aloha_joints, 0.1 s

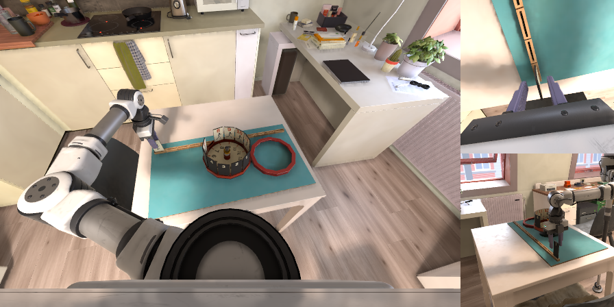R joints -75 86 94 81 93 86 72, 727 336 838, 0 0 -100, -98 -21 0, 39. Torso joints 638. Base. Head 0 54. Camera 243 0 1420, 59 0 -81, 0 -100 0
[-1.308, 1.498, 1.634, 1.406, 1.630, 1.498, 1.257, 0.35, 0.638, 0.000, 0.000, 0.000, 0.000, 0.946]

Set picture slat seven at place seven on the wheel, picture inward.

[-1.308, 1.498, 1.634, 1.406, 1.630, 1.498, 1.257, 0.03, 0.638, 0.000, 0.000, 0.000, 0.000, 0.946]
